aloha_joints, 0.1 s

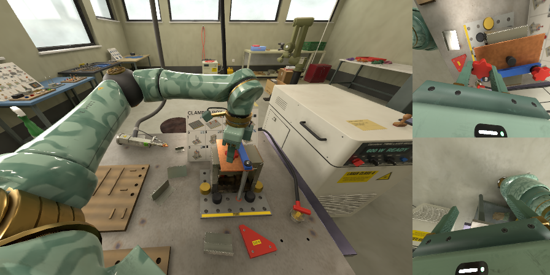R joints 48 119 -53 129 -101 83 -74, 267 -480 252, -1 0 -100, -91 42 1, 110. L joints 112 37 -96 105 -114 109 133, 469 157 297, 0 1 -100, 98 20 0, 39. Torso joints 312. Base. Head 33 37. Camera 149 47 612, 67 44 -60, 55 -84 0
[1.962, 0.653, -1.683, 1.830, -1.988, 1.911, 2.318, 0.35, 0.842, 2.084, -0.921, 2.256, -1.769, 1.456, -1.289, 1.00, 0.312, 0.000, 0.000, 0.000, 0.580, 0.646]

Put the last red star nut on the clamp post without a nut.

[1.932, 0.484, -1.649, 1.621, -2.006, 1.935, 2.543, 0.27, 0.842, 2.084, -0.921, 2.256, -1.768, 1.456, -1.290, 1.00, 0.312, 0.000, 0.000, 0.000, 0.580, 0.646]
